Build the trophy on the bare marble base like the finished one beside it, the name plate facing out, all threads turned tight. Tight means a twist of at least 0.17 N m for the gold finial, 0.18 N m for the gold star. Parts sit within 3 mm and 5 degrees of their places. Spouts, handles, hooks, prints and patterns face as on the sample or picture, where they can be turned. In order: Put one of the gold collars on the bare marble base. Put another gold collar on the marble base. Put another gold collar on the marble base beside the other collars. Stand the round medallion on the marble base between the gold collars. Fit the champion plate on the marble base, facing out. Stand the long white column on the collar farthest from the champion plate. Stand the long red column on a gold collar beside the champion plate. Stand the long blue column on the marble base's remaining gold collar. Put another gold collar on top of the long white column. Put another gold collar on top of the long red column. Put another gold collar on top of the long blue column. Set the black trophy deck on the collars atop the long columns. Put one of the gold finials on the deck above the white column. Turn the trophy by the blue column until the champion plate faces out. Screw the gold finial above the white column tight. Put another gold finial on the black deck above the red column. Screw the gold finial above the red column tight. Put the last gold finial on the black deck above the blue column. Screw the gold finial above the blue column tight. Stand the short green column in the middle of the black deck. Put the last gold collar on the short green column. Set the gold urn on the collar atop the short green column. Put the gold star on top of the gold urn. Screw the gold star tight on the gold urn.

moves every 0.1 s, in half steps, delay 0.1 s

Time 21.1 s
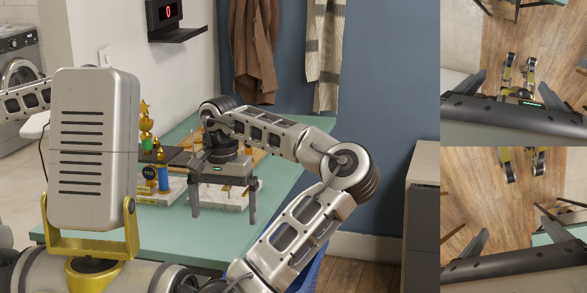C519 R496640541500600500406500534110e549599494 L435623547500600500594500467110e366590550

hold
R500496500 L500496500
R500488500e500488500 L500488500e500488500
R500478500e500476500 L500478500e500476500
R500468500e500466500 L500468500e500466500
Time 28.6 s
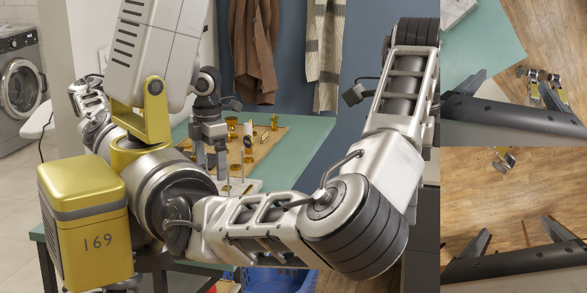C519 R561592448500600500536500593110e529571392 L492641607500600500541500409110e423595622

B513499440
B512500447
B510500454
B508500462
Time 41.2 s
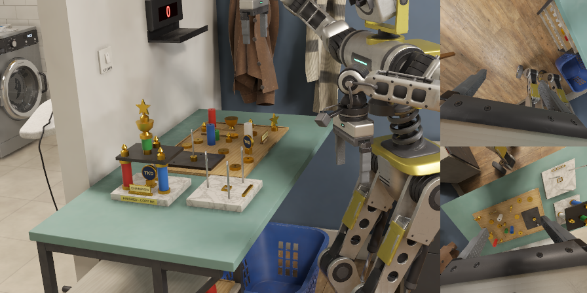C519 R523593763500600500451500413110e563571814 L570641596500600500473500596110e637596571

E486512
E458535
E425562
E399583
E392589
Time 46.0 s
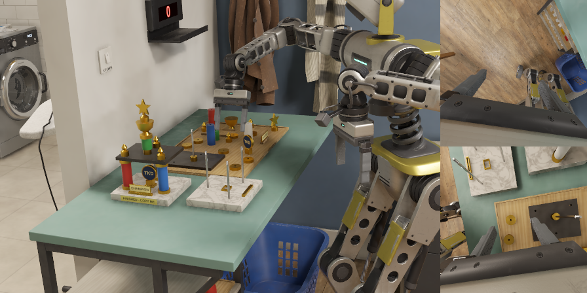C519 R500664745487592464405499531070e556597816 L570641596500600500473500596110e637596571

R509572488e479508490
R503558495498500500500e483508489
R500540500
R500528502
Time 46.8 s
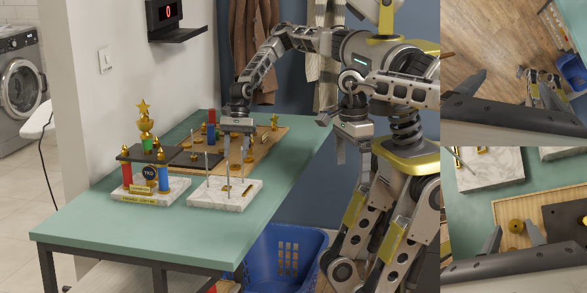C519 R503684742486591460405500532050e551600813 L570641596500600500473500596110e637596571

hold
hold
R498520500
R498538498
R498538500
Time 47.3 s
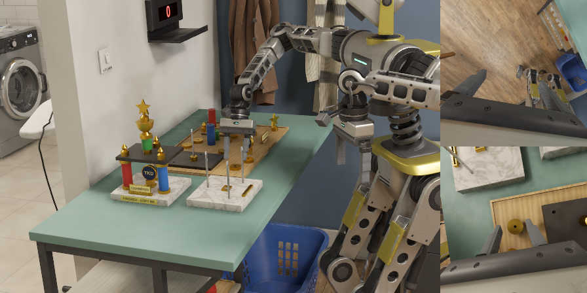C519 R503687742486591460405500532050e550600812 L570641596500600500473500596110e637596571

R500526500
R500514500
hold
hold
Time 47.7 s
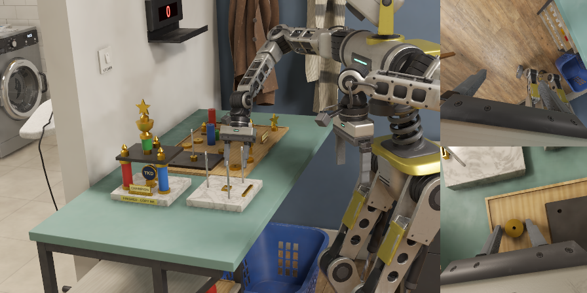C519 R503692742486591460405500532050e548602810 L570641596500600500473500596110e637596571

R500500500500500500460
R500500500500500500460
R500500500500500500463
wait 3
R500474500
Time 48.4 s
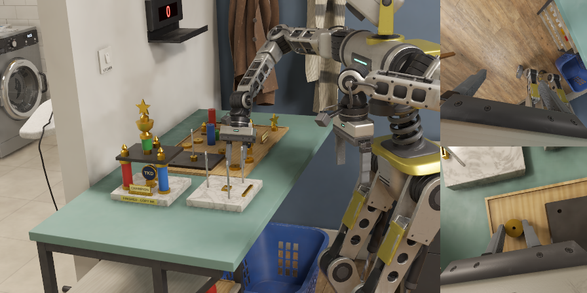C519 R503692742486591460405500532036e548602810 L570641596500600500473500596110e637596571

R499448496
R494426485
R487414470
R476420450e477474481
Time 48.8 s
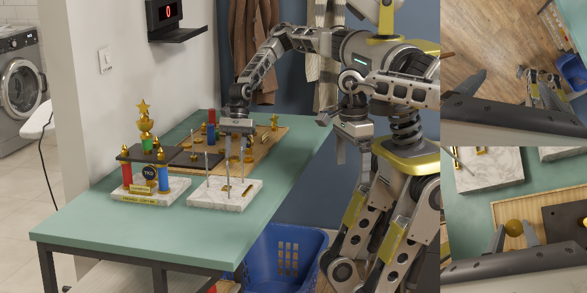C519 R502682741486591460405499532036e551600812 L570641596500600500473500596110e637596571

R470434433e455474465
R466446422e444476451
R465452418e442476444
R462454416e445474439
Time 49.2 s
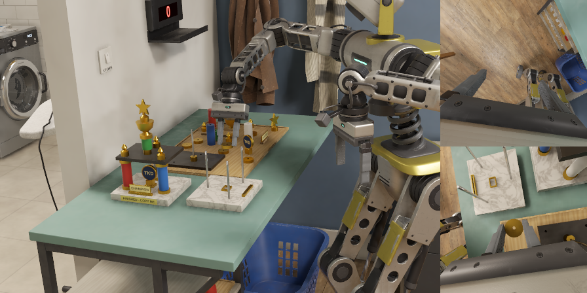C519 R496667727486591460405500532036e542595806 L570641596500600500473500596110e637596571

R462456416
R462456416
R463456418
R466464426
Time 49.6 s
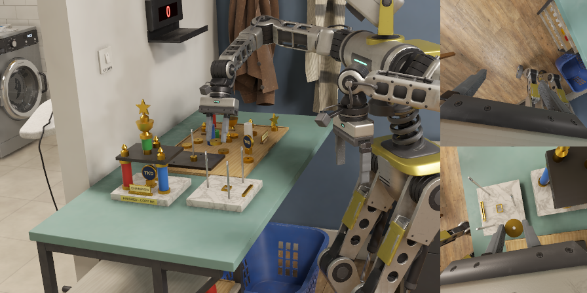C519 R488657709487591460405500532036e531590791 L570641596500600500473500596110e637596571

R474476438
R483498461
R492518483
R497524497
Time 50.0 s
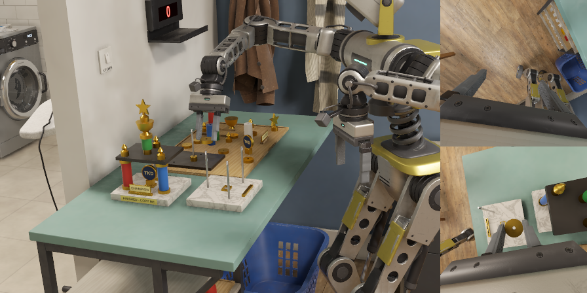C519 R482652696486591460405500532036e525588779 L570641596500600500473500596110e637596571

R500520500
R500512502
hold
hold
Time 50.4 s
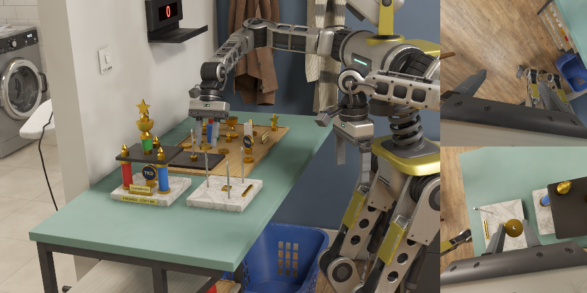C519 R482656695486591460405500532036e524590778 L570641596500600500473500596110e637596571

R500500500
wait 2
R498504500
R498510498
R498514498
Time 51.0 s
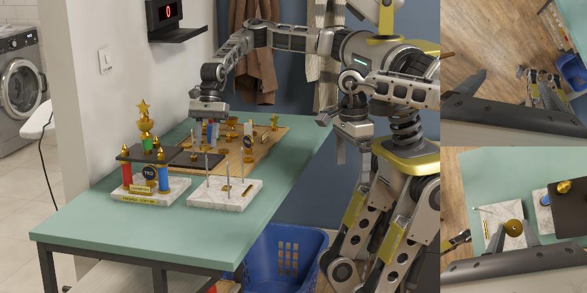C519 R482657695486591460405500532036e524590778 L570641596500600500473500596110e637596571

R498514500
R500516500
R500526500
R500552500
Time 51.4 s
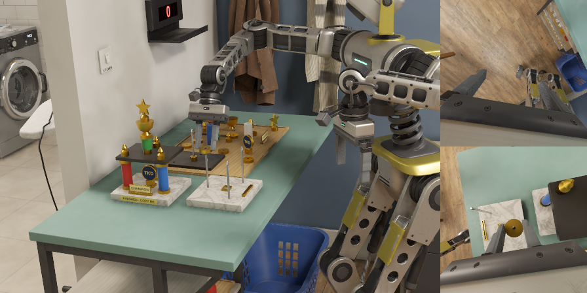C519 R482659695486590460405499532036e524591778 L570640596500600500473500596110e637596571

R498568498e493526487
R500574500e492532483
R500582500e494536483
R500580500
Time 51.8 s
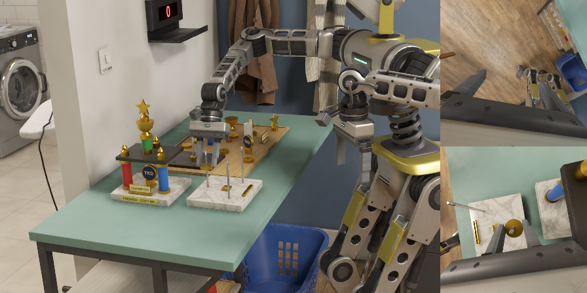C519 R482675695486591460405500532036e523597776 L570641596500600500473500596110e637595571

R500564500
R500544500
R500524500
R500508500
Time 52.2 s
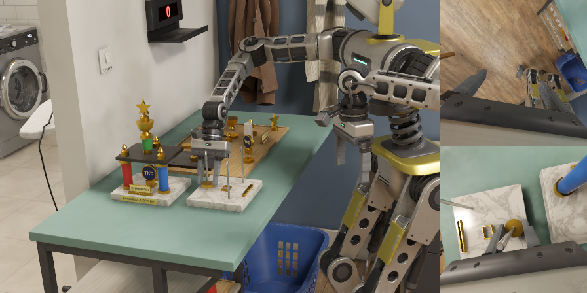C519 R481687695486591460405500532036e522604773 L570641596500600500473500596110e637596571

hold
hold
R500500500500500500514
hold
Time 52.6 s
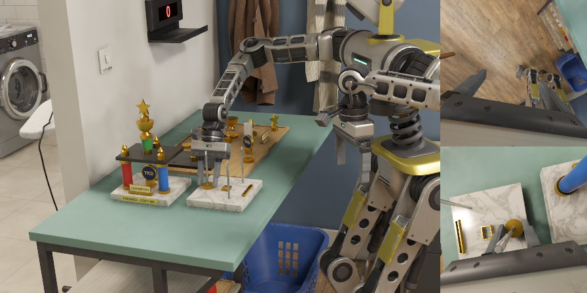C519 R482687695486591460405500532037e522605772 L570641596500600500473500596110e637596571

hold
hold
R500486502
R501462506
R502448526500502500500
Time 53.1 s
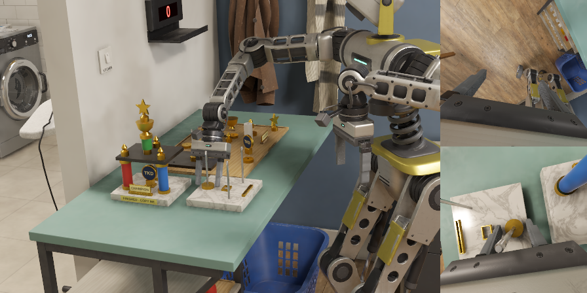C519 R482686696486591460405500532050e522604773 L570641596500600500473500596110e637596571

R508454560500504500500
R512470588500506500500
R515486601500506498500
R514492604500506498500e547492581
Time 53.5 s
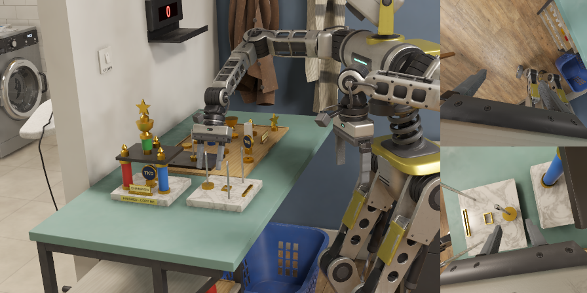C519 R483677707485591461406499535050e527599785 L570641596500600500473500596110e637596571

R514494604500506500500e552492574
R514496604500506500500
R516496605500506500500
R515496603500506500500
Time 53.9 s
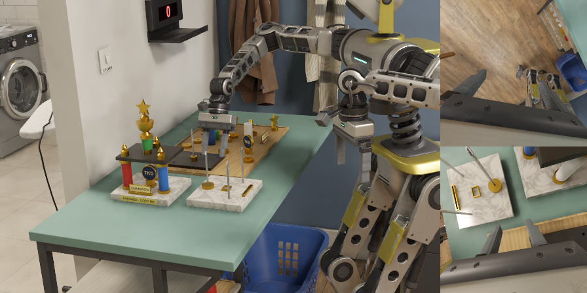C519 R486675730483590461408500539050e538597802 L570641596500600500473500596110e637595571

R514494604502506500500
R514496604502506498500
R514494604500506498500
R514496606500506500500
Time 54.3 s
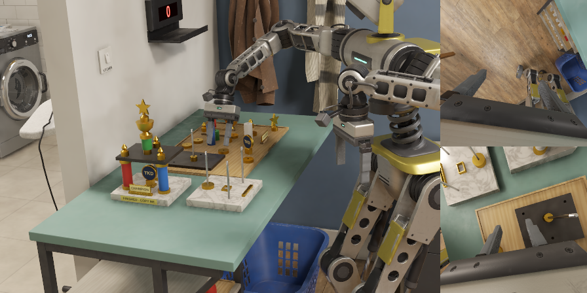C519 R489674752482591462410500543050e553598814 L570641596500600500473500596110e637595571

R514496604500506500500
R513506591500506500500
R509526574
R507540548502502500500
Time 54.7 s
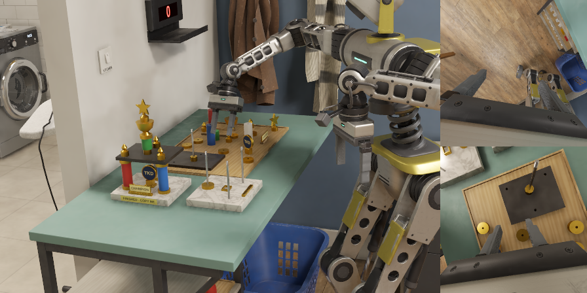C519 R492674774480590462412500547050e566599821 L570641596500600500473500596110e637595571

R503540520
R499532504
R500524500
R500516500
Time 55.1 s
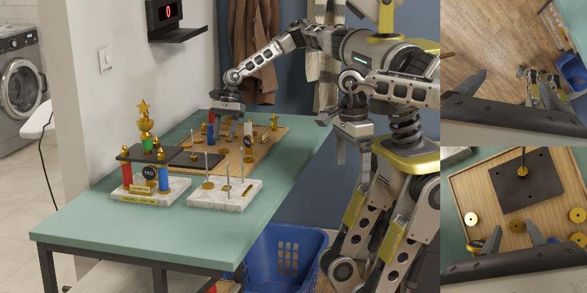C519 R493682781480591463412500548050e566600820 L570641596500600500473500596110e637595571

R500508500500502500500
hold
hold
hold
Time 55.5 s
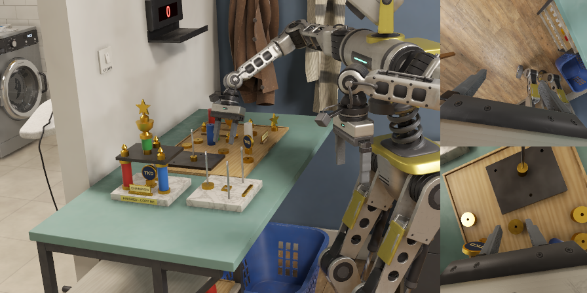C519 R493684781479591463413500549050e565600820 L570641596500600500473500596110e637595571

R498520500
R498538502
R498540500
R500528500
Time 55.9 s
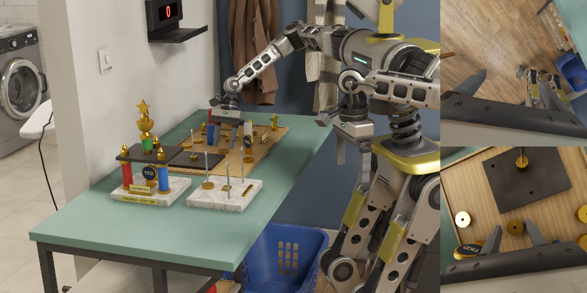C519 R493689781479591463413500549050e563600819 L570641596500600500473500596110e637595571

R502514500
R500504502
hold
R500500500500500500460
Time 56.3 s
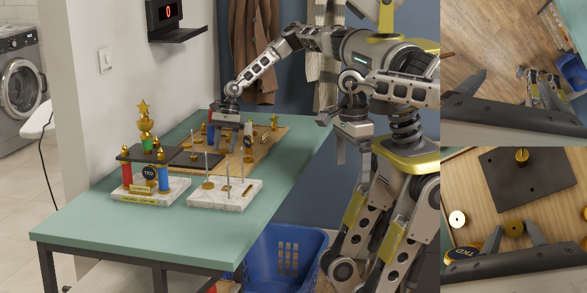C519 R493692781479591463413500549050e561601818 L570641596500600500473500596110e637595571

R500500500500500500460
R500500500500500500463
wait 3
R500472498
R501442494
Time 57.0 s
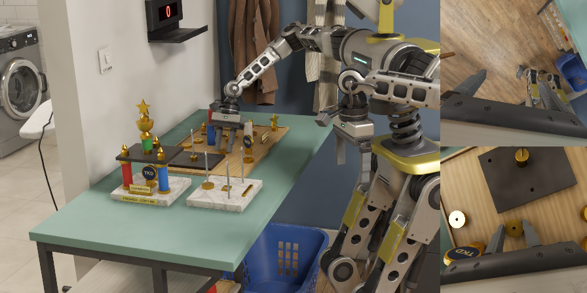C519 R493692781479591463413500549037e561601818 L570641596500600500473500596110e637595571

R501420477
R501414452
R503428425
R503450407
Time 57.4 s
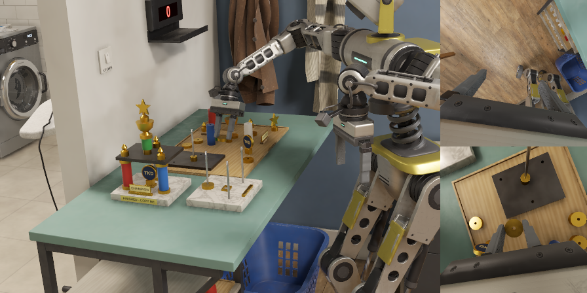C519 R493677775479591463413500549037e566599821 L570641596500600500473500596110e637595571

R503464397
R504470394
R506472392
R504470392e441490468
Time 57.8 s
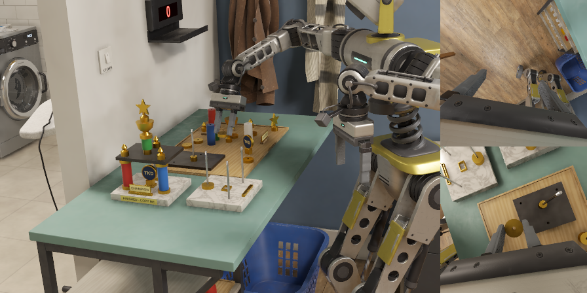C519 R494667754479591464413500549037e560599818 L570641596500600500473500596110e637595571

R504470392e435486459
R504472394e438486453
R504472394e437488449
R504470394e437482441
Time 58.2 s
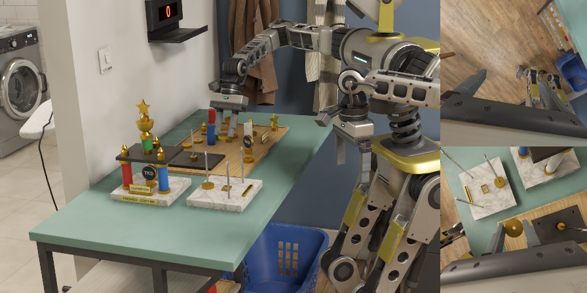C519 R495661731479591463413500549037e546596809 L570641596500600500473500596110e637595571

R504470394
R504472394
R506472392
R504472392
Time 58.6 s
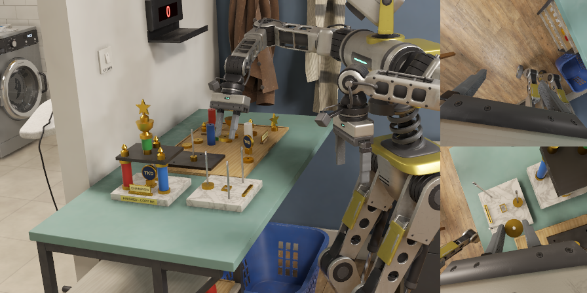C519 R496655708479591464413500549037e532593794 L570641596500600500473500596110e637595571

R504470394498498500500
R505474396e465480410
R505490406
R503510423
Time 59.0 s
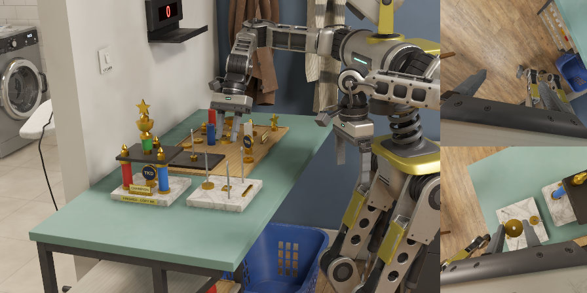C519 R497649685480591463412500548037e523589775 L570641596500600500473500596110e637595571

R502528454
R500534484
R500532498
R500522500
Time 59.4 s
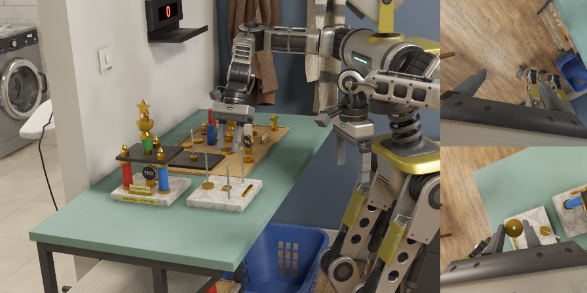C519 R497653673480591463412500548037e520591764 L570641596500600500473500596110e637595571

R500512500
hold
hold
R500500502
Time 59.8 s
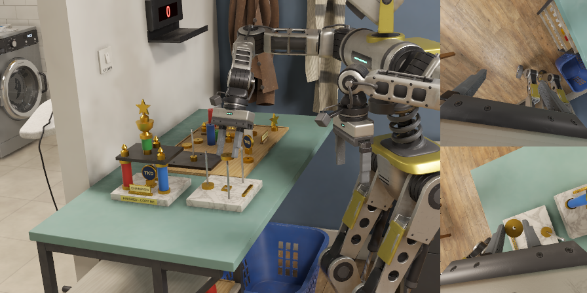C519 R497657673480590463412500548037e520593764 L570641596500600500473500596110e637595571

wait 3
R498504500
R496508499
R498514498
R500516500
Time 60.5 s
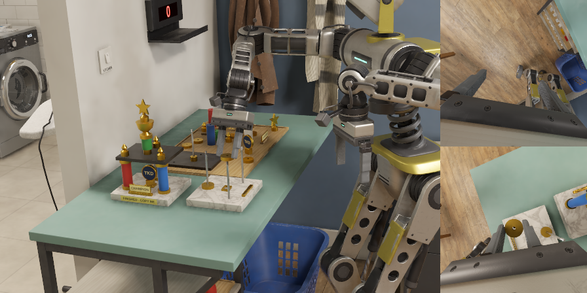C519 R497657674480590463412500548037e520593764 L570641596500600500473500596110e637595571

R500518500
R500522500
R500540500
R500560500
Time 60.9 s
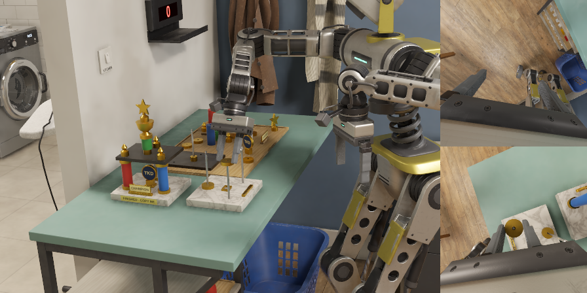C519 R497661674480591463412500548037e520595763 L570641596500600500473500596110e637595571

R500576500
R500584500e500540482
R500578502e500534484
R500566502
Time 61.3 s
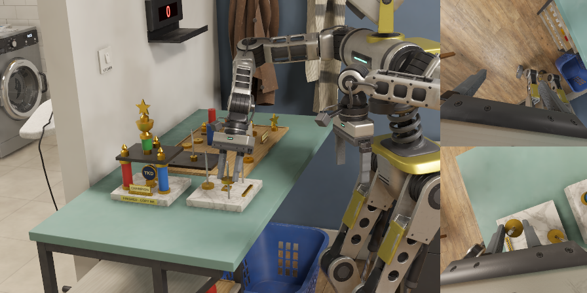C519 R497677673480591463412500548037e520603761 L570641596500600500473500596110e637595571

R500544502
R500522500
R500510500502502500500
hold
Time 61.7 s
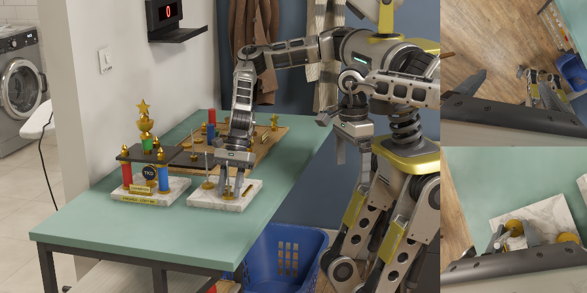C519 R497687674480590462412500548037e520609759 L570641596500600500473500596110e637595571

hold
R500500500500500500513
hold
hold
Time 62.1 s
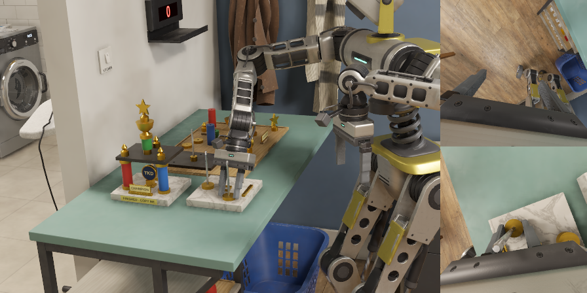C519 R497687674479591463413500549044e520609759 L570641596500600500473500596110e637595571

hold
R500496500
R500472502500498500500
R501444504
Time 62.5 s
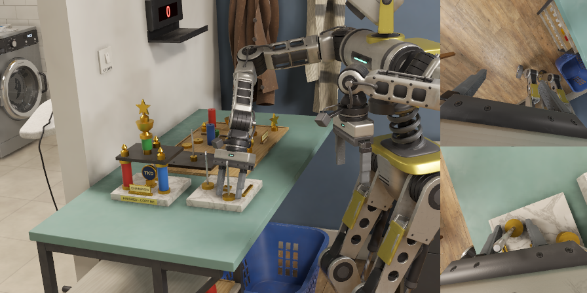C519 R497687674480591463413500548050e520609759 L570641596500600500473500596110e637595571

R503420514500492500500
R506406527500486500500
R509406547500478500500
R512416561500470500500
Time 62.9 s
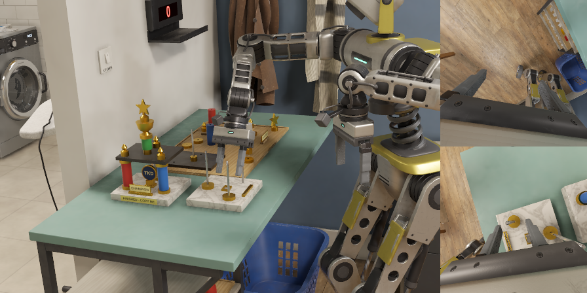C519 R498669678482591462409500541050e520600766 L570641596500600500473500596110e637595571

R516430568500464498500
R517442574502462498500
R517458576500462500500e535482572
R517472576500462500500
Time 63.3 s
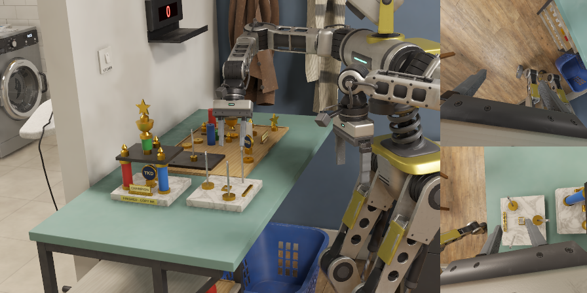C519 R501654693493591459401500516050e525593782 L570641596500600500473500596110e637595571

R516486576500464498500
R516496576502464498500
R517508576502462500500
R517518576500462500500
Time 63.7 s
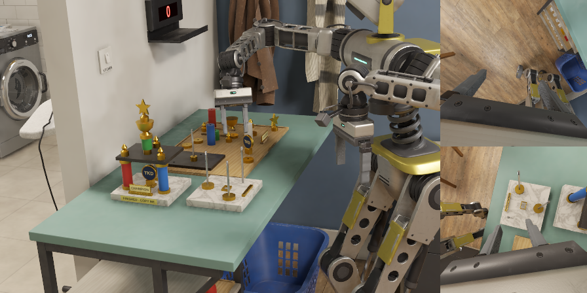C519 R505651710505591458401500489050e534593796 L570641596500600500473500596110e637595571

R516528578500462500500
R516534578500462500500
R516538578502462500500
R516538578502462500500
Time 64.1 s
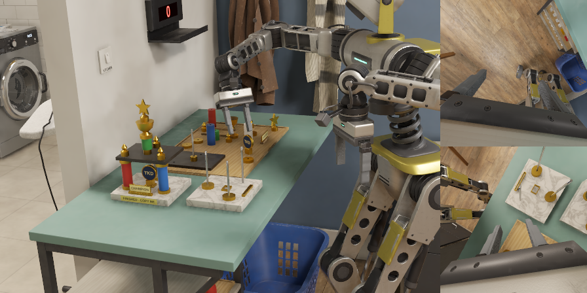C519 R509658727516591461408500462050e541597805 L570641596500600500473500596110e637595571

R516538578500464500500
R516540578500464500500
R516540578500462500500
R516542576500462500500
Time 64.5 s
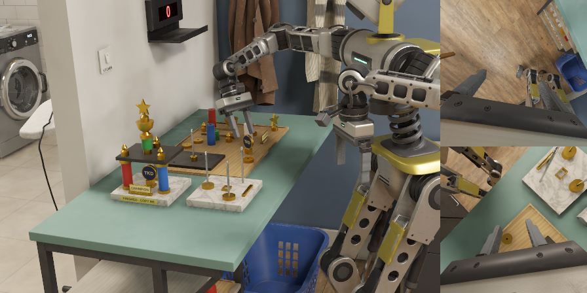C519 R512666744526591467422500438050e548600810 L570641596500600500473500596110e637595571

R513552565502470500500e510500508
R509560549502478500500e500502500
R504552528500486502500e495512495
R502542510e495514495
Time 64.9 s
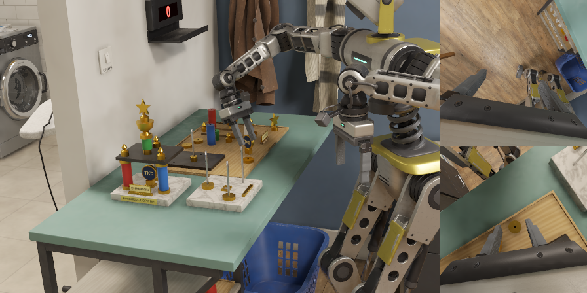C519 R515677757533591473436501423050e550601812 L570641596500600500473500596110e637595571

R498530502e492510494
R498520500e492506494
R500512500500500500500
hold
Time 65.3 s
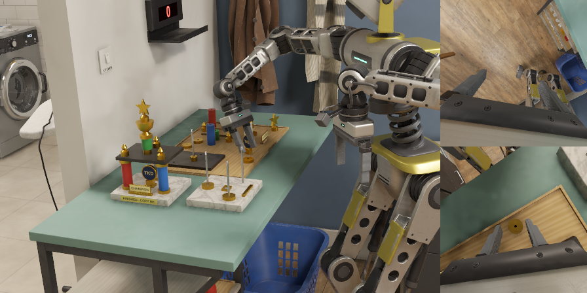C519 R515683757533591474437500422050e549603811 L570641596500600500473500596110e637595571

hold
hold
R500520498e497516497 Le498510500
R500540498
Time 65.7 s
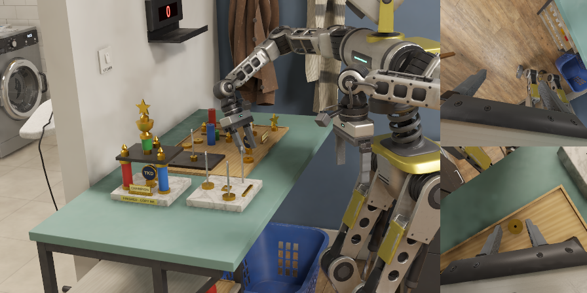C519 R515684757533591474437500422050e549603811 L570641596500600500473500596110e637595571

R500540500
R500528500
R500516500
hold
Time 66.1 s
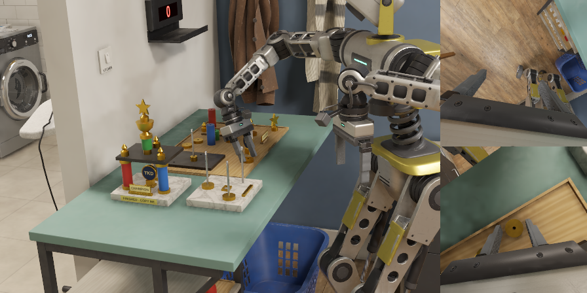C519 R515692757533591474437500422050e547607810 L570641596500600500473500596110e637596571

hold
R500500500500498500460
R500500500500498500460
R500500500500500500463
